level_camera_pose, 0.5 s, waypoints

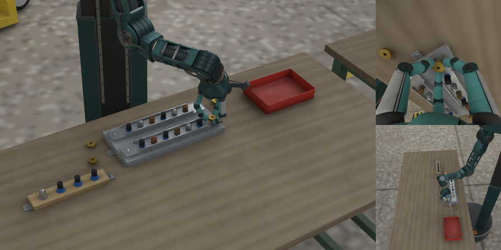R 120 1185 1522, 0 100 0, -49 0 -87, 22, tips 0 -19 153, 17 10 153, -17 10 152. Base. Camera 1229, 2 63 78, 100 -4 0
R530796630500600500451500413022t500500500i500500500m500500500 B500500500

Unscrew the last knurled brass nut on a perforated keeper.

R530796630499600500400499502029t500495500i504502500m498501500
